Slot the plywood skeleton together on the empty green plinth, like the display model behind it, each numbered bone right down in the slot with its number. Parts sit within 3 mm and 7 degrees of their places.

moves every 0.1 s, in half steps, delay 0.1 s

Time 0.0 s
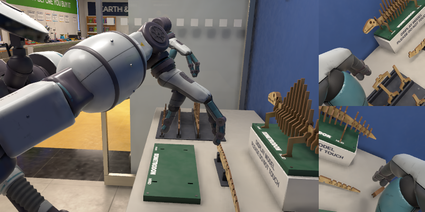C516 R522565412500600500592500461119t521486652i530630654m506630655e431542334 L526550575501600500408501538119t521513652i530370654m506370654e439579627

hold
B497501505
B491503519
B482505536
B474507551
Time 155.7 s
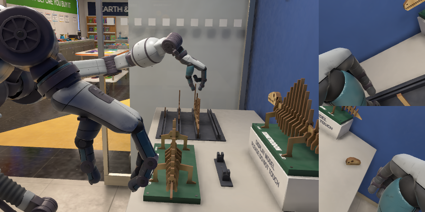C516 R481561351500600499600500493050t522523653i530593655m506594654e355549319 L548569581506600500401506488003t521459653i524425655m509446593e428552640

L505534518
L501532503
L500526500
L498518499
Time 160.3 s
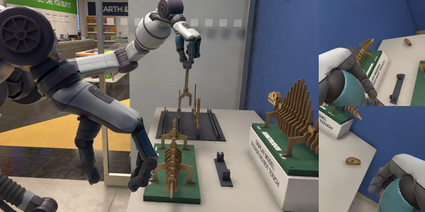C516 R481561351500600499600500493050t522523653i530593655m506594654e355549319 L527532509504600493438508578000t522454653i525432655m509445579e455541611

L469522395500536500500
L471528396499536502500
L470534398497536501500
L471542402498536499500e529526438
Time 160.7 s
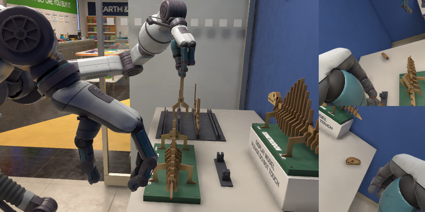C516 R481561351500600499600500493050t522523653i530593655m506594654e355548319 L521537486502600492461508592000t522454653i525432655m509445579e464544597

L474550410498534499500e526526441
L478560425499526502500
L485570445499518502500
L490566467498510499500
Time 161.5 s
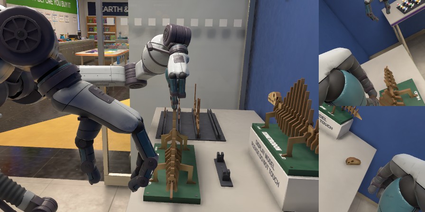C516 R481561351500600499600500493050t522523653i530593655m506594654e355549319 L514559462500600491489509599000t522454653i525432655m509445579e470557583

hold
hold
hold
L501502503497500501500
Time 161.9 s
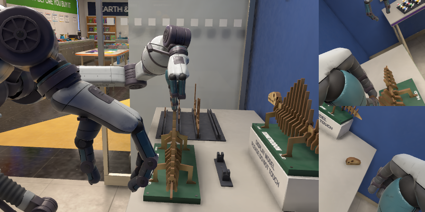C516 R481561351500600499600500493050t522523653i530593655m506594654e355549319 L514559462500600491489509599000t522454653i525432655m509445579e470558583

L501504503495500502500
L501506503
L500508500
L500512500
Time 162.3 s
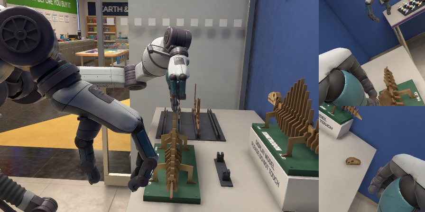C516 R481561351500600499600500493050t522523653i530593655m506594654e355549319 L514560462500599488489511599000t522454653i525432655m509445579e469559584

L500516500e497504507
L500518500
L500518500
L500518500
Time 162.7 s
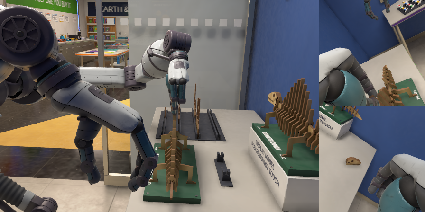C516 R481561351500600499600500493050t522523653i530593655m506594654e355548319 L514563462500599489489511599000t522454653i525432655m509445579e469560585

L502514501
L502510501
L500508500
hold
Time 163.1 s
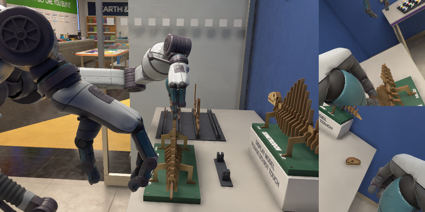C516 R481561351500600499600500493050t522523653i530593655m506594654e355548319 L514566462499599489489511599000t522454653i525432655m509445579e468562585

hold
L500500500
hold
Lt501495499i501505498
Lt500498500i500502500
L501500503t500501500i500499500
hold
Lt500501500i500499500
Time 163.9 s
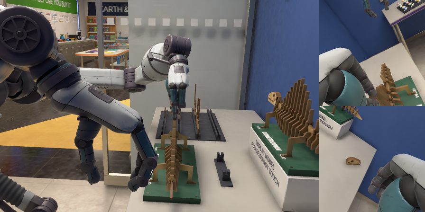C516 R481561351500600499600500493050t522523653i530593655m506594654e355548319 L514567462500599489489511599000t521455653i525431655m509445579e468563585

L499500502t500501500i500499500
Lt500503500i499497500
L500498504t500504500i499497500
L500496504t500503500i499496500m500500502
L501496503i500497500m500500505
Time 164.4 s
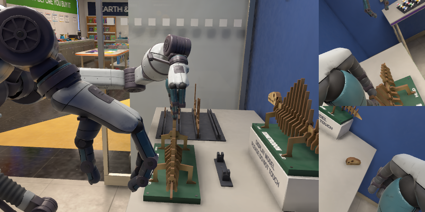C516 R481561351500600499600500493050t522523653i530593655m506594654e355548319 L514567463500599489489511599001t521457653i524428655m509445579e468563586

L500492500i500497500m500501505
L500476500m500501509
L498460504500498500500m500499506
L499458522m500499505
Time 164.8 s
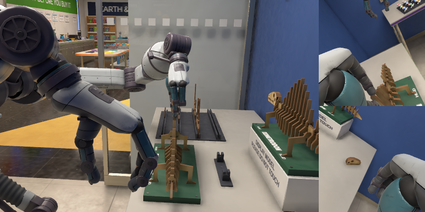C516 R481561351500600499600500493050t522523653i530593655m506594654e355548319 L514565463499599489489511599003t521459653i524425655m509446584e468562585

L500468546500494500500m500500503e487482534
L499486576500486500500m500500503e473490567
L496500599500478500500m500501503e459500589
L496512609499472502500m500500502e448510599
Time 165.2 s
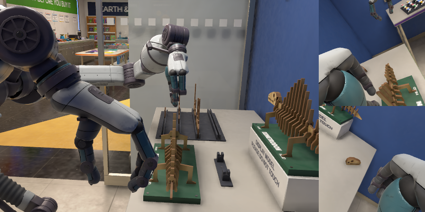C516 R481561351500600500600500493050t522523653i530593655m506594654e355548319 L514557472501599489483511598003t521459653i524424655m509446591e466558593

L496516609501468503500e442508599
L498524610502466501500e436508596
L497526608502464501500e435506589
L497528608501464503500e430506585
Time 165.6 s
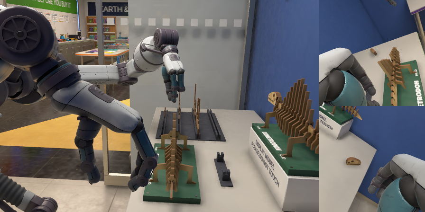C516 R481561351500600499600500493050t522523653i530593655m506594654e355548319 L513561496503599489461511591003t521459653i524424655m509446593e453560614

L497530608501466503500e429504578
L498530608502466501500e427502573
L497532606502464501500e424502569
L497530606502464501500e422498564
